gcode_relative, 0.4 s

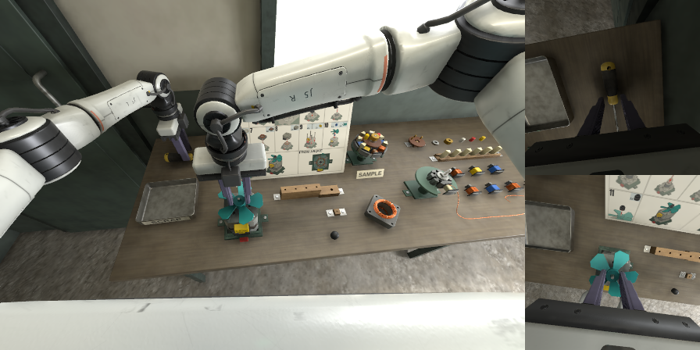R 373 54 939, 0 0 -100, 9 -100 0, 31. L 627 273 838, 0 0 -100, 100 7 0, 38. Base. Head -1 54. Camera 143 -1 1354, 59 -1 -81, -2 -100 0

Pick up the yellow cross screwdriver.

T1 G91 G1 X0.0 Y0.0 Z0.0 A0.0 B0.0 C0.0 S23.9
T2 G91 G1 X0.5 Y0.4 Z-20.2
